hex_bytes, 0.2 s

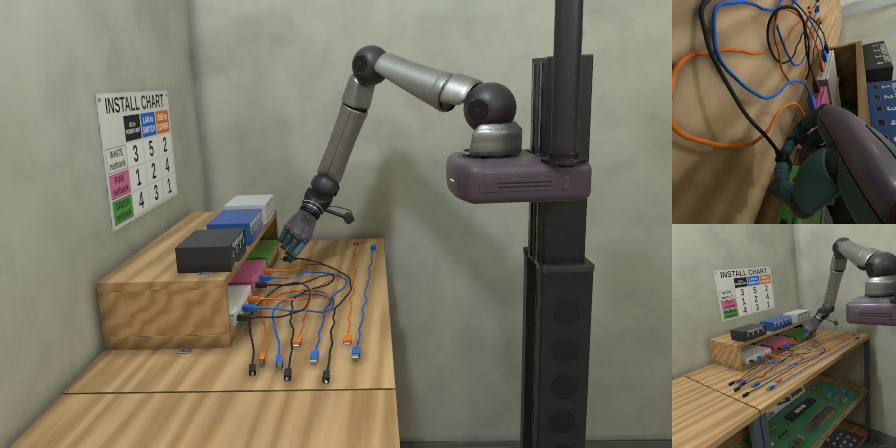R -150 458 1591, -56 83 2, -4 0 -100, 2, tips 18 34 107, 19 56 109, 7 45 62, -10 43 56, -22 42 50. Base. Camera 496, -1 22 97, 100 5 0

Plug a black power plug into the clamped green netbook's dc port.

7C57FA82F800800800FFF800800800800800800800800800800800800800800800800800800
